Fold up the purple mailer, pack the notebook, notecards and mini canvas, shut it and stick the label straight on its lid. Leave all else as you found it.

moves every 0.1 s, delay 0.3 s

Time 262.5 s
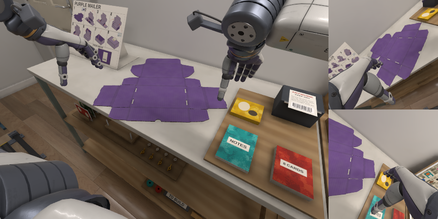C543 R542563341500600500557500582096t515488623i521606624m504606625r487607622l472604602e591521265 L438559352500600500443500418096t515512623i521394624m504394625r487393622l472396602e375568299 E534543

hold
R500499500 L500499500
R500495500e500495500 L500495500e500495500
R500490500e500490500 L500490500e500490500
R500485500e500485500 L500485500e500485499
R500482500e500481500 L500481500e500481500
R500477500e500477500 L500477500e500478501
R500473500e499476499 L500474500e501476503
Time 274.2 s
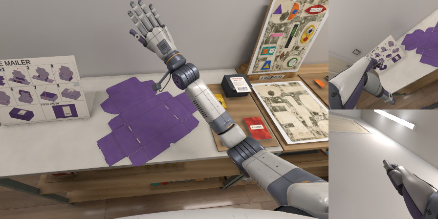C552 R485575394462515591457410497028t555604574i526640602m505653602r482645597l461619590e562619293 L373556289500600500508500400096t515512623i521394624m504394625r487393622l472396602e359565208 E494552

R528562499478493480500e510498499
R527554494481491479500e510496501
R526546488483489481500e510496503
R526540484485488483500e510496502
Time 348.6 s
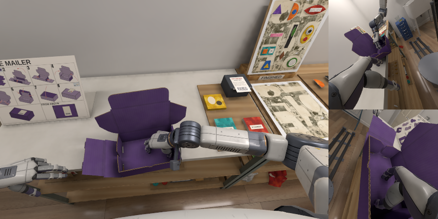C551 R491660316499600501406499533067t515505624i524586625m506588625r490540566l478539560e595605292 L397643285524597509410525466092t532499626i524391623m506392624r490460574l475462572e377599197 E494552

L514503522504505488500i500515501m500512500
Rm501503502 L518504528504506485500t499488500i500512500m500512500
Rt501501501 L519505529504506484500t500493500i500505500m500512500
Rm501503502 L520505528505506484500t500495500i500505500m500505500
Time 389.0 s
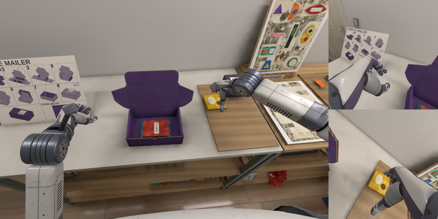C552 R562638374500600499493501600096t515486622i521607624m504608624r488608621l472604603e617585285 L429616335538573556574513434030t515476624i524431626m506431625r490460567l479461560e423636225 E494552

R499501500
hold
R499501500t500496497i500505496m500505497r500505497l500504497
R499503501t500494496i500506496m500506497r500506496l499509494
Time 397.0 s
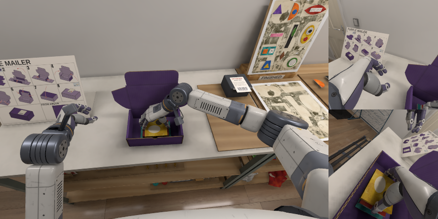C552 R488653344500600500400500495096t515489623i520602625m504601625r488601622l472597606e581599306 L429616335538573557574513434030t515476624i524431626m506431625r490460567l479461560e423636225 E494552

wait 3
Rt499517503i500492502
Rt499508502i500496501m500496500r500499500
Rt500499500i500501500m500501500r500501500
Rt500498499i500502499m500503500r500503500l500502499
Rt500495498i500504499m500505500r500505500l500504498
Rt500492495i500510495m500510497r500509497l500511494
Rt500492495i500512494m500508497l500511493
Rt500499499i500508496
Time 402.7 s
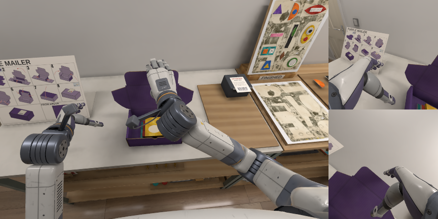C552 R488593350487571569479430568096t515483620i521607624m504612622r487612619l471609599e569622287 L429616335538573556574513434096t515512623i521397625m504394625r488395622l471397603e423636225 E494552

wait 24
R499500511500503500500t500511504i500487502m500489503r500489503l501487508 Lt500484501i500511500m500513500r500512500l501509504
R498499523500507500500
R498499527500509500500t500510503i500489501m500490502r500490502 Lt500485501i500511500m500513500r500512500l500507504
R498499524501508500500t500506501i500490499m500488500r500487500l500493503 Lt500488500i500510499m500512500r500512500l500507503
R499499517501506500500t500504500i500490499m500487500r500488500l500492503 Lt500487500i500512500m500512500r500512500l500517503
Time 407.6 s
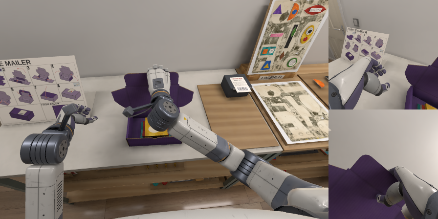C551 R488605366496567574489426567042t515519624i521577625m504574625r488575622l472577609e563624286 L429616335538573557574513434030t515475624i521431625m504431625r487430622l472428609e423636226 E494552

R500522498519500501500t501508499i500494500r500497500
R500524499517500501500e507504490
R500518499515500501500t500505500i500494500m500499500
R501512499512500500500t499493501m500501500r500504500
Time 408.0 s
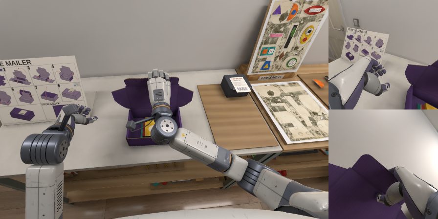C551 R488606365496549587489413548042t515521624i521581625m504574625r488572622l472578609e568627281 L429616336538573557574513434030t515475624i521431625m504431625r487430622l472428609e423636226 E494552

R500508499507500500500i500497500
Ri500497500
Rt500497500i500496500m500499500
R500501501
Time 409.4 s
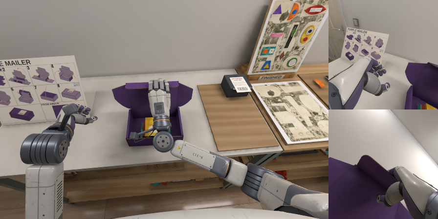C552 R488611363495526596491404526040t515519624i521574625m504574625r488575622l472577609e570627277 L429616335538573557574513434030t515475624i521431625m504431625r487430622l472428609e423636226 E494552

R500469501473500499500m500501500e485495515 L505496514499510497500e477494515
R499476499480499499500i500501500e487493517 L506495518499513497500e470491519
R499487499488499499500i500503500e492495511 L505495519499514496500e473491521
R514495500494499499500 L506496519499514496500
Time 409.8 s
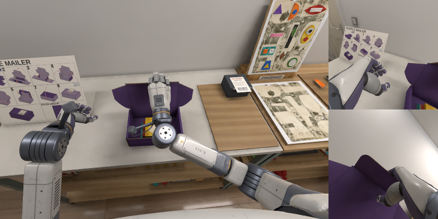C552 R489607364497545589490411545038t515519624i521571625m504574625r488575622l472577609e567628278 L430616337540574554572511432030t515475624i521431625m504431625r487430622l472428609e419635228 E494552

R534496500497500500500i500503501 L507495519499514496500
R552498501497500502500 L508494519499514496500
R560498502495500504500e553489489 L508494519500514496500
R562499504490500510500e556484488 L506495519500514496500
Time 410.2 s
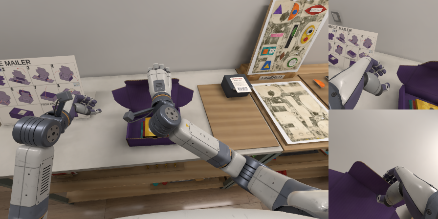C552 R490600363496563578488422562039t515519624i521573625m504575625r488575622l472577609e566626282 L433615344554572544558506419030t515475624i521431625m504431625r487430622l472428609e409632236 E494552

R562500506484501518500e554481485 L506496519499513496500
R557503505479501526500e547480483 L506496520499513497500
R549506504475501532500e540481483 L507495520499514497500
R533510500473501535500e527487485 L507495519499513496500
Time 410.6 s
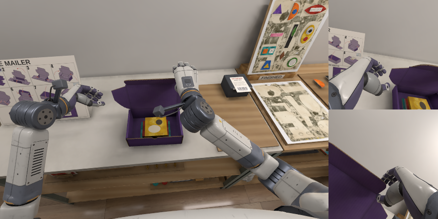C552 R513600364492569572493427568040t515519624i521575626m504575625r488575622l472577609e586621277 L436612351565569531540503409030t515475624i521431625m504431625r487430622l472428609e402628246 E494552

R516515497473502535500e514495487 L506496517499512496500
R504519494473501533500e504502488 L504498512499508497500
R498520493475501531500e499506488 L501499505500504499500
R497514494482501522500
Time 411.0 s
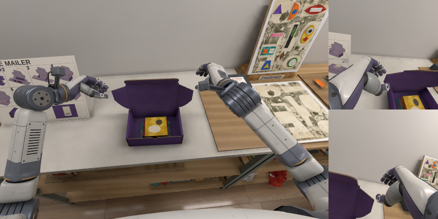C552 R531602364465578551517451586040t515519624i521575626m504575625r488575622l472577609e602614270 L439610358573567518524500403030t515475624i521431625m504431625r487430622l472428609e399623257 E494552

R498507496492500510500
hold
R500501500500500500500
R500500501t500502500i500496500m500497500r500498500l500497500
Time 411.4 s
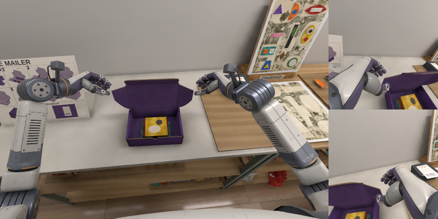C552 R532609361429566524532499595040t515519624i521575626m504575625r488575622l472577609e603616265 L441609362576564510514499401030t515475624i521431625m504431625r487430622l472428609e399621261 E494552

R495504502t500505499i500496499m500498499r500495500l500495500 L505504501499499500500
R487510505499500500500t500501500m500499500r500498500l500499500 L513510503
R483515507498501500500t501506499i500495499m500498499r500496500l500498500 L518515504498498500500
R483516508498501499500t502518496i500490498m500495499r500498500 L518516504498498500500
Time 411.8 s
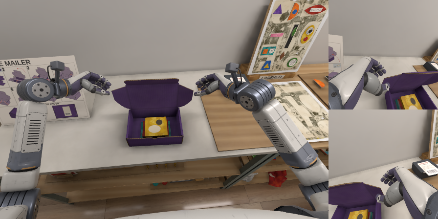C552 R532609360427565523532501595040t515519624i521574626m504574625r488575622l472576609e603616265 L441609362576564510514499401030t515475624i521431625m504431625r487430622l472428609e399621261 E494552

R483515507498501499500t500500501i500501500m500499500l500498500 L518516504498498500500
R483515507498500500500t500509498i500496499m500497500 L518515504498498500500
R488510505t499492502i500505501m500500501 L513511502
R495505502i500502501 L506504501
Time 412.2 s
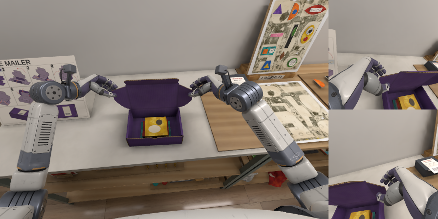C552 R526615363428565523532503595027t516527623i521567625m504571624r488570622l472573609e597619268 L447614363576565510517496401030t515475624i521431625m504431625r487430622l472428609e403623262 E494552

hold
hold
hold
hold
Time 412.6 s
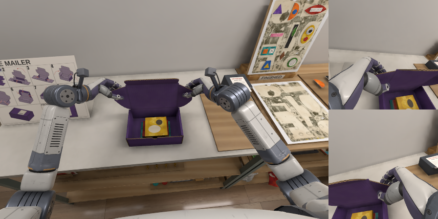C552 R521619365428566521532505594024t515529623i521567624m504569625r488570622l472572609e593621270 L452619364576565510518494402030t515475624i521431625m504431625r487430622l472428609e407625262 E494552

hold
R501500500
hold
R501500500
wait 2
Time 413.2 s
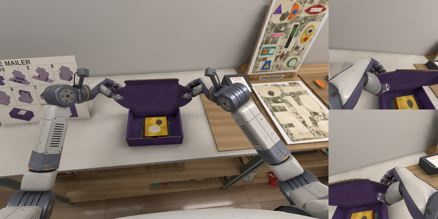C552 R521619365428566521532505594029t515525624i521569625m504569625r488570622l472572609e593621270 L452619364576565510518494402030t515475624i521431625m504431625r487430622l472428609e407625262 E494552

Rt500504500i500495500m500495500r500495500l500495500 Lt500495500i500505500m500505500r500505500l500505500
hold
Rt500504500i500495500m500495500r500495500l500495500 Lt500495500i500505500m500506500r500505500l500505500
Rt500504500i500495500m500495500r500495500l500495500 Lt500496500i500505500m500506500r500505500l500505500
Ri500495500m500495500r500495500l500495500 Lt500496500i500505500m500505500r500505500l500505500
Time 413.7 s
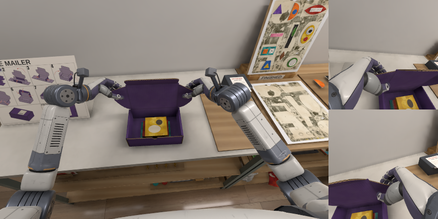C552 R521619365428566521532505594026t515526624i521567625m504567625r488568622l472570609e593621270 L452619364575565510518494402025t515473624i521433625m504433626r487432622l472430609e407625262 E494552

Rt500503500i500495500m500495500r500495500l500495500 Lt500496500i500505500m500506500r500505500l500505500
Rt500504500i500495500m500495500r500495500l500495500 Lt500496500i500505500m500506500r500505500l501505500
Rt500504500i500495500m500495500r500495500l500495500 Lt500496500i500505500m500506500r500505500l501505500
Rt500504500i500494500m500495500r500495500l500495500 Lt500496500i500505500m500506500r500506500l500505500
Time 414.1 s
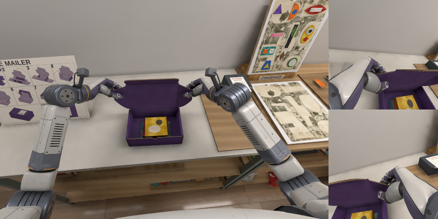C552 R521619365428566521532505594015t515531624i521561625m504561625r488561622l472563609e593621270 L452619364575565510518494402013t515468624i521439625m504440626r487439622l472436609e407625262 E494552

Rt500504500i500494500m500495500r500495500l500495500 Lt500495500i500506500m500505500r500506500l500505500
Rt500504500i500495500m500495500r500495500l500495500 Lt500498500m500502500r500506500l500506500
Rt500502500m500498500r500495500l500495500 Lt501488496i500505498m500503498r500502499l500506500
Rt501511496i499494497m500498498r500497499l500495500 L500501500t502477490i499509495m500505496r501504498
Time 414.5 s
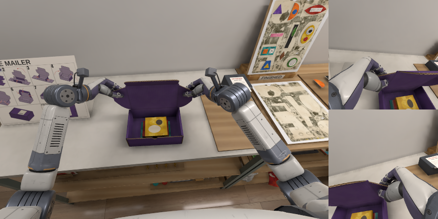C552 R521619365428566521532505594005t515535624i521555626m504555625r488555622l472557609e593621270 L452619364575565510518494402003t515464625i521445626m504447626r487445622l472442609e407625262 E494552

Rt502522491i499489495m500496497r501496498l500496500 Lt503472486i499511493m500507495r501505498l501502499
R500500500t503527487i499486493m500494496r501496498 Lt503474487i499511494r501504499l501502499
Rt502525488 Lt503474488i499513494m501509496
Rt502525489i498485493m501493497l500499500 Ll501500500
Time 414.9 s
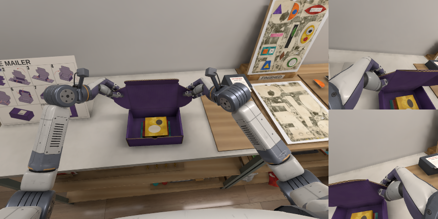C552 R521619365428566521532505594000t516537624i521551625m504552625r487552622l472551609e593621270 L452619364576565510518495402000t515461624i520449625m504448625r487447622l472448610e407625262 E494552

Lr500504498l501500500
R500499499500502500500 L500500498500496500500m500508496
R499500495503506500500t501526488 L501501492503487500500
R499501491506510501500 L503501486505477500500
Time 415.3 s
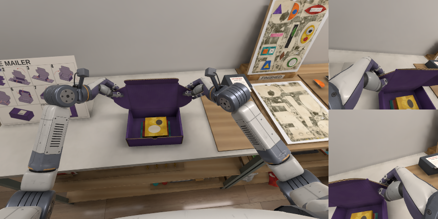C552 R521619365428566521532505594000t517538624i525550625m504551624r488552622l472550609e593621270 L452619364575565510518495402000t515461624i518449624m505448625r488448622l472448609e407625262 E494552

R499500488508512501500 L504501481506472500500
R497501488508515501500t501527488i493486493 L505502481507470500500t502474488l499501500e541521462
R495502487507523502500 L507504483507467499500e541517464
R493504485506531503500e440527465 L509505484507464497500e543513469
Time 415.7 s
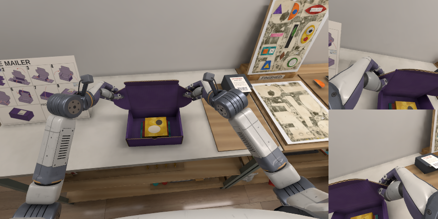C552 R521619363430564532542500591000t517538624i527549625m505551625r488552622l472549609e590624266 L453619361571564530539500408000t515461624i517449624m504448625r487448622l473448609e411629255 E494552

R491505483506536504500t503526488i501486494r501495497l501499500e442520472 L510505484507463496500e547509474
R490505484506534504500e456510485 L512505485507466496500e544505481
R489505487506525504500e474505495 L513505487506475497500e529502487
R489504489505516503500e487502500 L513505489505484498500e515501492
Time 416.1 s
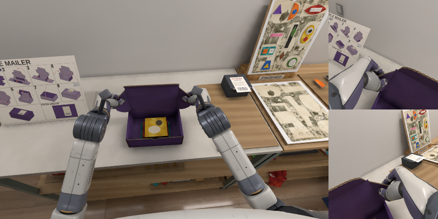C552 R520620359445558560571493571000t515538624i517550625m505551625r488553622l471549610e573634254 L454619356549558565577507436000t515461624i517449624m504449625r487448621l472448609e427636241 E494552

R489503492504508502500e495500502 L512504492504492498500t502475489i502514494r501502499l501501500e505500495
R488502494503503502500i496485493r500496498l501500499e499499504 L512503495503497498500e501500498
R488502495502501501500e500499505 L512504496502498499500t501476489i503517493l501501500e499500499
R489502496502501501500i495482491r500499500l500501500e500500505 L512504496502499499500e498500500
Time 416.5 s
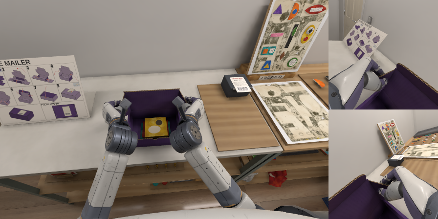C552 R517621353466550580590492544000t517539624i523550625m505551625r488552621l472548610e561637249 L458620351527550582593509465000t515460623i517447624m504448625r487450621l472449609e439638234 E494552

Rt499525489i494482492m500495498
Lt499478490i503518493l500501500
Li503519492
hold
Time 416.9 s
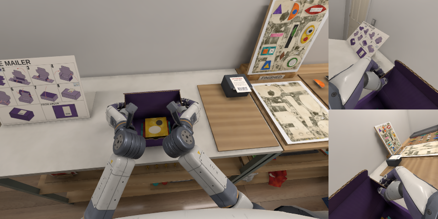C552 R515621352469547583592492539000t519539624i524553626m505550624r488549620l473549609e561637251 L460620349523546586595509469000t516459623i516445625m504448625r488451620l473450609e439638234 E494552

R495501500 Li502518492l500501500
R496506494504497500500e514498497 L508505492504500500500t496477489i497513494e490500492
R497513486511495501500t499522489i498480491r500499500e529496487 L509511481511498501500t494477489i495511495m501506497e476499483
R498519480514494501500 L510516475515499501500e467497480
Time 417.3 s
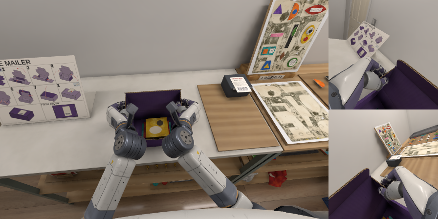C552 R515621352469546583592491539000t517540624i521555627m504551625r488549620l473549609e561637251 L460621349523547585595509469000t519459624i524446626m504449625r488451620l473450609e439638233 E494552

R498521480514496501500 L508520477515501501500t494479490i497518493m501508496l500501500e471496480
R497520484512497501500 L506521483512502500500i498520492m501511495r500501500e480497483
R497519488509497501500 L504521487509502500500e487497486
R498518491507497500500 L503520490507502500500i500521491e495498486
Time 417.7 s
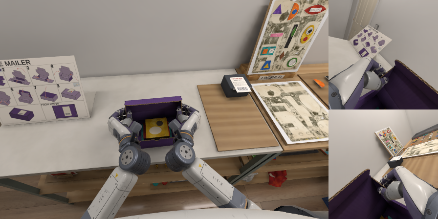C552 R515625346466532588590486540000t518540624i524554627m504551625r488549620l473549609e569636246 L461625342519533592596515475000t518458623i521443626m504446626r488451620l473451609e431637229 E494552

R498517492506498500500t497523489i495480490r500499500 L502519492506502501500e498498487
R497513494504498500500 L502515494504502500500t494479490i498516493r500502499e499499491
Li495513494m499508495
Lt492477489i495514494m499507496
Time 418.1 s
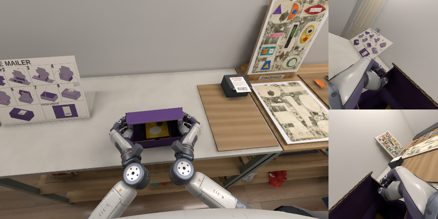C552 R516631341465519592590481539000t518539624i525553626m504551625r488548620l473549609e575634240 L461631337519519596595519477000t518459624i524445626m505447626r488451621l473452609e425636222 E494552

Li497516493
Rt500521491i500482492m500496497r500499500 Li497517493m501509496
Rt500510497i500492497m500498499
R498503501t500499500i501500500m500501500r500501500 L501504501t495478490i499519492m501509495
